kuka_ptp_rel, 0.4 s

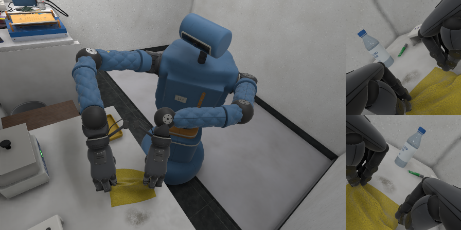R joints -51 139 67 79 104 -41 12, 739 -214 898, 9 13 -99, 89 43 14, 0, tips 13 43 122, 23 46 123, 6 50 125, -13 47 121. L joints 119 -9 -94 60 -121 79 -96, 705 -105 898, 15 -5 -99, -98 -16 -15, 0, tips 17 -38 123, 24 -51 125, 6 -48 123, -13 -48 121. Torso joints 159. Camera 987 -76 1504, -71 0 -70, -16 97 17

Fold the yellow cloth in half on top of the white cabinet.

R: PTP_REL {A1 -0.05, A2 0.02, A3 0.00, A4 -0.05, A5 0.02, A6 0.01, A7 -0.04}
R: GRIP(0.4)
R: SET_thumb({thumb_x -4.1, thumb_y -22.1, thumb_z 13.9})
R: SET_index({index_x 2.1, index_y 17.7, index_z 8.7})
R: SET_middle({middle_x 0.0, middle_y 8.3, middle_z 3.9})
R: SET_ring({ring_x 0.5, ring_y 4.1, ring_z 0.0})
L: PTP_REL {A1 -0.02, A2 -0.01, A3 -0.03, A4 0.10, A5 -0.01, A6 0.04, A7 0.12}
